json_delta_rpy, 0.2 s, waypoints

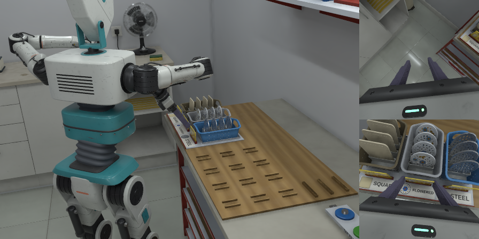R 483 -170 871, 36 -43 -83, -77 -64 0, 97. L 489 290 1040, 42 0 -91, 0 -100 0, 60. Base. Camera -1221 -1027 1665, 82 43 -38, 44 -90 -7

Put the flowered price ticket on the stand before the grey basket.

{"right": {"position": {"x": -4.1, "y": 4.5, "z": 9.5}, "rotation": {"roll": -0.1, "pitch": 0.0, "yaw": -0.1}}}
